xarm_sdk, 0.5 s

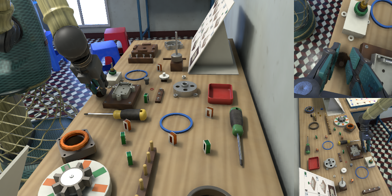R 485 -561 38, 17 48 -86, 94 -35 -1, 24. Camera 563 -1341 423, 10 86 -51, 98 -16 -8
arm.set_servo_cartesian([485.1, -561.5, 38.2, -179.6, -30.6, 69.3])
arm.set_gripper_position(179)

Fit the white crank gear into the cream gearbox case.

arm.set_servo_cartesian([490.2, -567.6, 83.4, -179.5, -29.2, 72.8])
arm.set_gripper_position(422)
